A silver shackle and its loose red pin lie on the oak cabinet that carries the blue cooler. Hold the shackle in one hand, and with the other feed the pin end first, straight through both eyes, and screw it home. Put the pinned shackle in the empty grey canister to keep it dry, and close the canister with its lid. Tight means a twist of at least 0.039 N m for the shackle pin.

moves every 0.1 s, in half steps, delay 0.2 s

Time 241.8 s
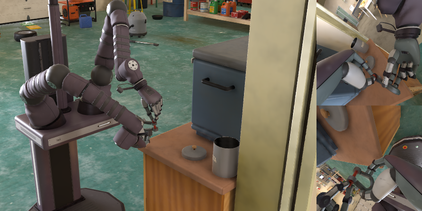C522 R486702684518480596516597517049t514509640i524572641m507574641r491536558l477536552e402629646 L495690681518597517437498578000t515465639i515449640m507465571r491466562l478466556e450585769

L497500501510556511500
L499500502511554509500m500499498r500499498l499499498
L499500502511554509500e524508491
L497500501511556509500
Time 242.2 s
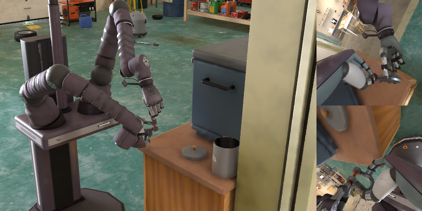C522 R486702684518480596516597517049t514509640i524572641m507574641r491536558l477536552e402629646 L495690681518597516473489596000t515465639i515449640m507464566r491465559l478465553e452586773

L496500502511556509500e537514490
L494500501511556509500
L496500502513564510500
Rt505539490i497479493 L494498501515576514500
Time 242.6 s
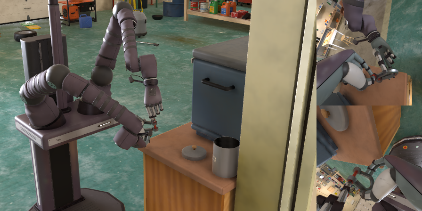C522 R486702684518480596516597517049t515510640i525572641m507574641r491536558l477536552e402629646 L495690681518597516507483598000t515465639i515449640m507463566r491465558l477465552e457587772

L496500500517586515500
L496500500519600519500
L496500502521610520500
L496500502522618521500
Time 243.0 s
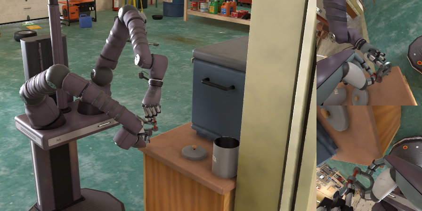C522 R486702684518480596516597517049t515510640i524572641m507574641r491536558l477536552e402629646 L495690681519597516551476583000t515465639i515449640m507463566r491465558l477465552e464590767

L496500502523618519500
L496500502525620520500
L498500503523608516500
Rt507539491m498478492 L498500503517570510500t496486496m500499499r500499499
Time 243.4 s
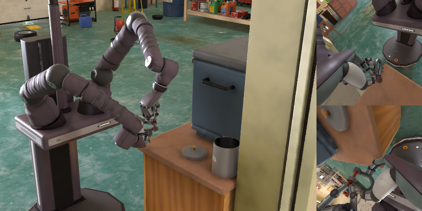C522 R486702684518480596517597517048t514510640i524572640m507574641r491536558l477536552e402629646 L495690681518597515594479525000t518466639i515450640m507463566r491465558l477465552e474598755

L498500503510532504500
hold
Lt492486495
hold
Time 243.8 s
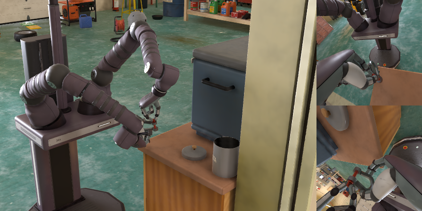C522 R486702684518480596517597517049t515509640i524572640m506574641r491536558l477536552e402629646 L495690681517597516598485484000t521466640i515450640m507462565r491464557l477465552e479605745

Lt494491497i502508497
Rt507539490 L498498503t499498499i501502499
L496496502t500501500i500498500
L496492502t500503500i500496500
L494488501t498507500i500492500m500501502r500501501l500501501
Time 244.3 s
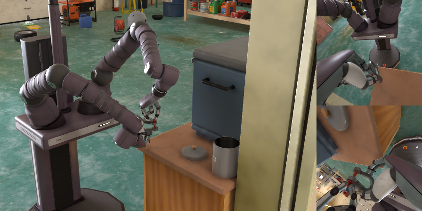C522 R486702684518480596517597517049t515509640i524572640m506574641r491536558l477536552e402629646 L495690681517597517598485484000t522467640i515450640m507462565r491464557l477465552e479605744

L496480500t495510499i500491500m500502506r500502506l501502505
L495474497t494508500m500503509r500502506l501502505
Rt499540490m500481493 L495470497t495503500i500497501m499502509r500502507l501501506
R499496502498502496500 L495470497498496499500m499500507r500501506l500501505
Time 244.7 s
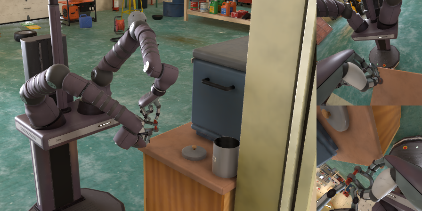C522 R486702684518480596517597517048t521509640i524572640m506572640r491536558l477536552e402629646 L494689681518597517598485484007t520475640i515442640m507464568r491465559l477466554e478604745

R502494501496506483500 L499472497498482499500m499499505r500501506l500501505
R506490501493510470500t498540490i498479494 L505472496497466501500r500501504l500501503
R507488500491512461500 L509472496497456501500
R509486501490512459500 L509472496497454501500
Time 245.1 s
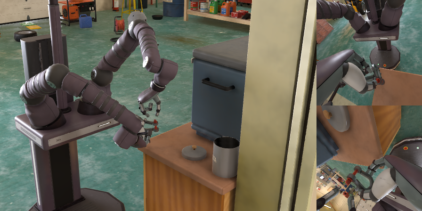C522 R486702684519480596520597516048t520509640i524572640m506572640r491536558l477536552e401629646 L494684680518597517598484487012t516478640i515438641m506465578r491467568l478468561e477603746

R509486501490512459500 L509472496497454501500
R508486502490512459500 L509472496496454500500
R509486501490514459500 L509472496496454500500
R509486501490514459500t499540490 L508474498496454500500
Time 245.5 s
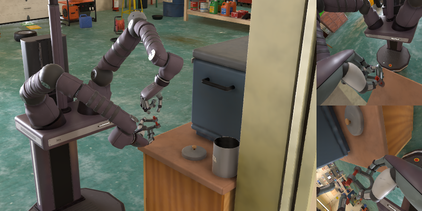C522 R488700684521481596541591510048t518509640i524572640m506573640r491536558l477536552e396628643 L495680680513597519598485511012t516478640i515438641m506465579r491468570l478468562e476602749

R510484499490514459500 L508476498497454501500
R511484497490512459500 L508478498497454501500
R511484497491512461500 L508478498496454500500
R513484498492512460500 L507480500496456500500
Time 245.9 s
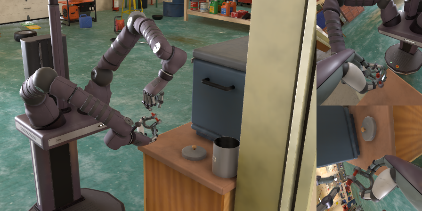C522 R490698684523481595563578500048t517509640i524572640m506573640r491536558l477536552e390631638 L497675679507598520591485539012t516478640i515438641m506465579r491468570l478468562e475599753

R513482498492514460500 L507482500496456500500
R514482499490514459500 L506484499496454500500
R515480498490514459500 L506484499497454498500
R515480498490512459500 L504484500497454498500
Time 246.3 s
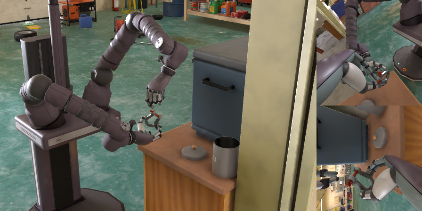C522 R493696683525480595580559491049t515509640i524572640m506574640r491536558l477536552e386637633 L498672678501598519576487563012t516478640i515438641m506465579r491468570l478468562e473596758

R517478496492512460500 L504486500497454498500
R515480498492512460500 L504486500496454500500
R515480498492514460500 L506488501496454500500
R514482497492512463500 L503488502496460500500
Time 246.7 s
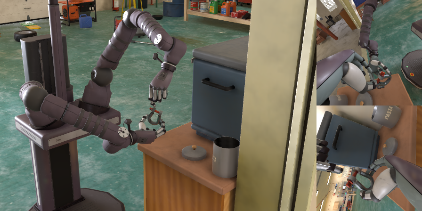C522 R496692683528478594592533481049t515509640i524572640m506574640r491536558l477536552e382647628 L499669678496599517552488584012t516478640i515438641m506465579r491468570l478468562e469593764

R508488498494508475500 L502492501498474499500
R503492499497504489500
hold
L499498502
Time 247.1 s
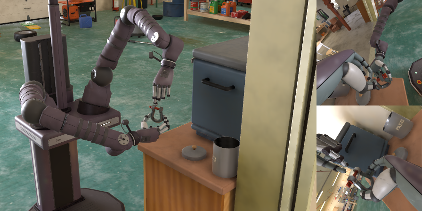C522 R499689682529476593596511473048t515509640i524572640m506574640r491536558l477536552e381658625 L500667678493599513530489595012t516478640i515438641m506465579r491468570l478468562e466591768

hold
hold
L498512508498502499500
L497526512
L496536514500502500500
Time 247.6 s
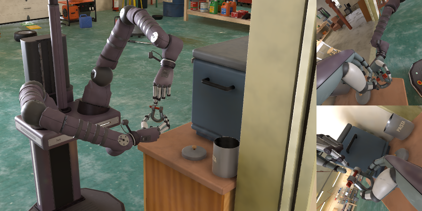C522 R499689682529476593596510472048t514509640i524572640m506574640r491536558l477536552e380659625 L500667677493599513529489595012t516478640i515438641m506465579r491468570l478468562e465591768

Rt504539490m499479492 L494538513500502500500
L495534509
L496526507
L497514505
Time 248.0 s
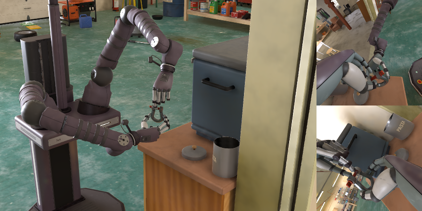C522 R499689682529476593596510472048t515509640i524572640m506574640r491536558l477536552e380659625 L500674680493599513530490595012t516478640i515438641m506465579r491468570l478468562e466591769

L498506503
hold
hold
Lt499494500i500505500
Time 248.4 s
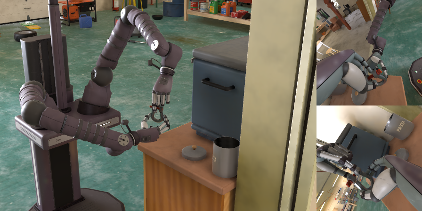C522 R499689682529476593596510472048t516509640i524572640m506574640r491536558l477536552e380659625 L500676680493599513530490595012t516478640i515438641m506465579r491468570l478468562e466591769

hold
Lt500495500i500506500
Lt500495500i500506500
Lt500495500i500506500
Lt500495500i500506500
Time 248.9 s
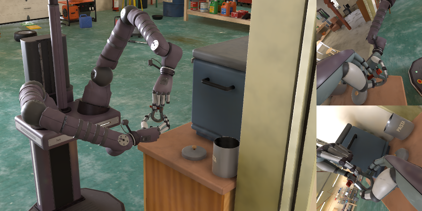C522 R499689682529476593596510472048t516509640i524572640m506574640r491536558l477536552e380659625 L500676680493599513530490595003t515472640i515444641m506465579r491468570l478468562e466591769

Lt500500499
Lt500496499i500505498
Lt501492498i501508496m500500497r500499497l500500497
Lt501489497i501509495m500500496r500500496
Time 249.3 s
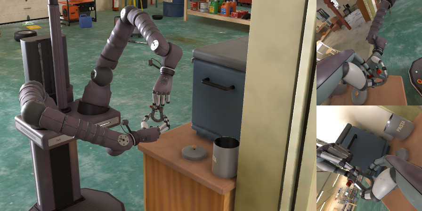C522 R499689682529476593596510472049t516509640i524572640m506574640r491536558l477536552e380659625 L500676680493599513530490595000t515470640i515448642m506465579r491468570l478468562e466591769

Lt501489497i501510496m500500496r500500496l500500497
Lm500500496r500499496l500499497
Lm500500496r500499496l500499497
Lm500500496r500499497l500499497
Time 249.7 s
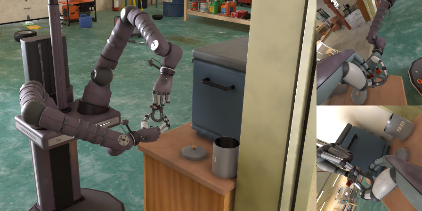C522 R499689682529476593596510472049t516509640i524572640m506573640r491536558l477536552e380659625 L500676680493599513530490595000t515468640i515449641m506464576r491468566l478468559e466591769

Lm500500496r500499497l500499497
hold
R497500501t501530495i498484496m500484495 Lm500499496r500499497l500499497
Rt500510499i499495499m500494499
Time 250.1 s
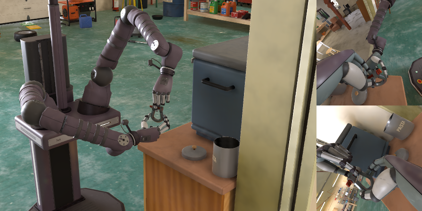C522 R499689682529476593596510472049t516509640i524572640m506573640r491536558l477536552e380659625 L500676680493599513530490595000t515468640i514449641m507464570r491466561l478466555e466591769

R498500499t500499500i500501500m500501500 Lm500499497r500499498l499499498
Rt500497500i500503500m500503500
R497500498t500496500i500505500m500505500
R495500497t500485499i500517500m500516500r500498505l501498504
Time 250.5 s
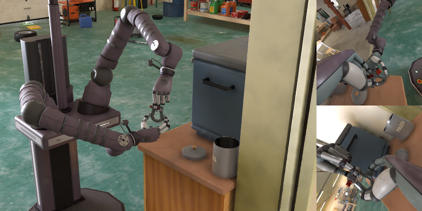C522 R499689681529476593596510472052t516507640i523574641m506575641r491536558l477536552e380659625 L500677680493599513530490595000t515468640i514449641m507463566r491465558l477465552e466591769

R495500492i500514500m500516500r500498506l500498505
R494502487t499493500m500508500r500498506l500498505
R490504478t499500500r500498506l500499506
R484508465r500498506l501499505
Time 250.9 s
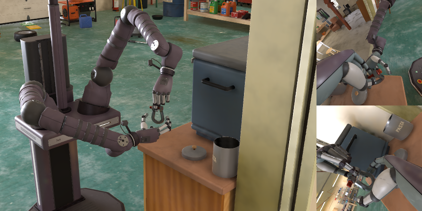C522 R499689681529476593596510472080t516494639i523588641m506589641r491535562l478534556e380659625 L500677680493599513530490595000t515468640i514449641m507463566r491464558l477465552e466591769

R480510452t500501500l500499504 L501496498
R472510443498504503500 L518494485498490499500
R462506439495508509500 L539490470498480496500
R455504440493510512500 L559486457496472495500
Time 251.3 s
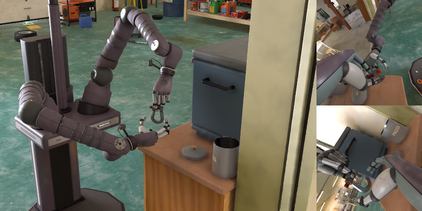C522 R497691675529476593596510472081t515494640i523590641m506590641r491532569l478532562e378658624 L500676680493599513530490595000t515468640i514449641m507463566r491464558l477465552e466591769

R452500440492512514500 L570484447494466494500
R451500442493512515500 L576482441493462493500
R449500441492512516500 L578480438493462493500
R448500443492512516500 L580480439493462493500
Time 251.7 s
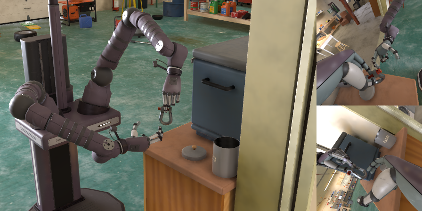C522 R489692662537483591592516465081t515494640i523590641m506590641r491532570l477532563e370652623 L511675671494599509512491599000t515468640i514449641m507463566r491464558l477465552e469593764

R451498442491512515500 L580482439493462493500
R451500442492512514500 L579482440493462493500t500490497i502510496r500499499l500499500
R451500442492512514500 L579482440493462493500
R454500446492512514500 L577482439493462493500
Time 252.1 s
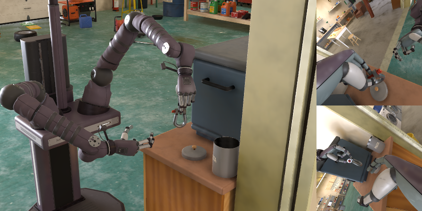C522 R481693651546491588587523457081t515494640i523590641m506590641r491532570l477532563e361643625 L526672660496600504488495599000t515468640i514449641m507463566r491464558l477465552e472597756

R459498452492510514500 L580482439491460492500
R472498469495506509500 L580482439492460490500
L579484440494462491500
L576486441494462491500
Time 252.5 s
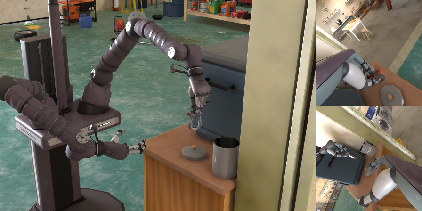C522 R474694641552500585582528450081t515494640i523590641m506590641r491532570l477532563e355635628 L541669649499600499465500594000t515468640i515449641m507463566r491463557l477464552e474602744

R499498502500500500500 L575492443493460493500
L569496444491458492500
L566500449491458492500
L560500452492460490500
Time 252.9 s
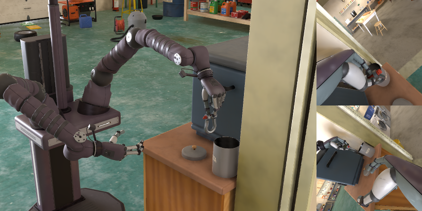C522 R473694640553500585581529449081t515494640i523590641m506590641r491532570l477532563e354633628 L555667638503600496443505582000t514468640i515449641m507463566r491463557l477464552e475610731

L554502458493464493500
L543500465494470494500
L533500473496478495500
L520500486498484496500
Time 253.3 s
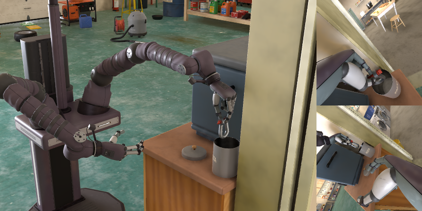C522 R473694640553500585581529449081t515494640i523590641m506590641r491532570l477532563e354633628 L565668630508599493427511568000t514468640i515449641m507463566r491463557l477464552e477624717

L512502500
L506498506498496499500
hold
hold
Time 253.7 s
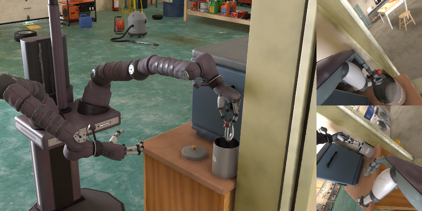C522 R473694640553500585581529449081t515494640i523590641m506590641r491532570l477532563e354633628 L570669626511599493420513559000t514468640i515449641m507463566r491463557l477464552e479641709

hold
hold
hold
hold
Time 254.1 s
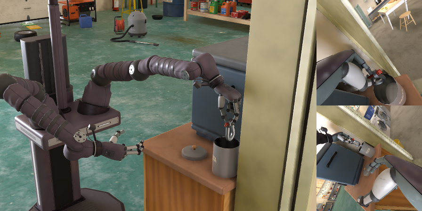C522 R473694640553500585581528449081t515494640i523590641m506590641r491532570l477532563e354633628 L571669626511599492420514559000t514468640i515449641m507463566r491463557l477464552e479642709

hold
hold
L492520502500502500500e490466508
L492544505e484446514
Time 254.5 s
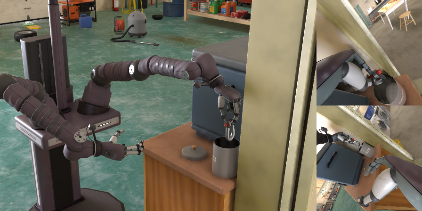C522 R473694640553500585581528449081t515494640i523590641m506590641r491532570l477532563e354633628 L571669626511599492420514559000t514468640i515449641m507463566r491463557l477464552e479642709

L495566511e481446516
L498576515
L496582510
L497582505
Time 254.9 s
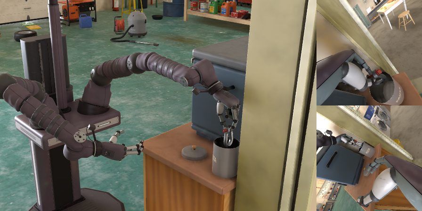C522 R473694640553500585581528449081t515494640i523590641m506590641r491532570l477532563e354633628 L570675626511599492421514560000t514468639i515449641m507463566r491463557l477464552e477634711

L498578503
L498574503
L498564503
L498554503
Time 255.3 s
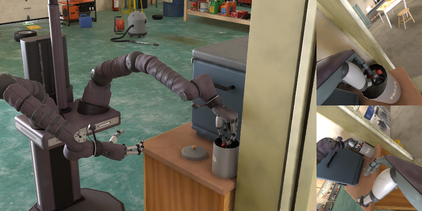C522 R473694640553500585581528449081t515494640i523590641m506590641r491532570l477532563e354633628 L570690627511599492421513559000t514468639i515449641m507463566r491463557l477464552e476633711

L499540502
L499530502
L498516503
hold
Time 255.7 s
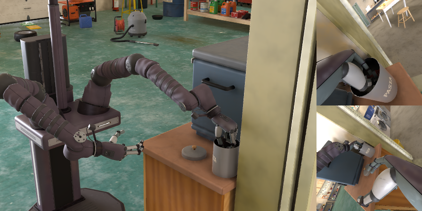C522 R473694640553500585581528449081t515494640i523590641m506590641r491532570l477532563e354633628 L570702627511599492421514560000t514468639i515449641m507463566r491463557l477464552e476635709

hold
hold
hold
hold
